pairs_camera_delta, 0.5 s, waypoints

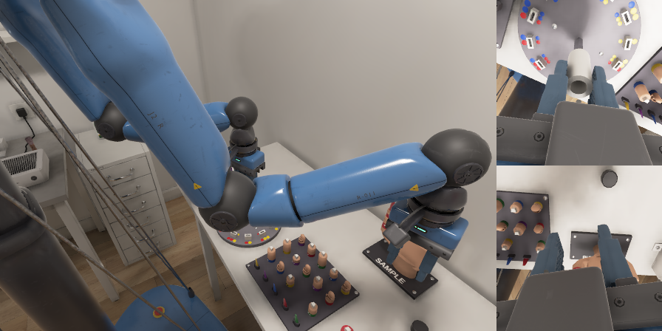R 281 171 504, 5 81 58, 70 38 -60, 40. L -4 62 788, 5 81 58, 76 34 -55, 27. Base. Camera 634, -5 -81 -58

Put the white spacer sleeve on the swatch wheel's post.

R: rotation rx=+0.1 ry=+0.0 rz=+0.1 | L: position x=+3 y=+48 z=+34 rotation rx=+0.0 ry=+0.1 rz=-0.1 grip=-27 | base forward=+0 left=+0 turn_left=+0.0
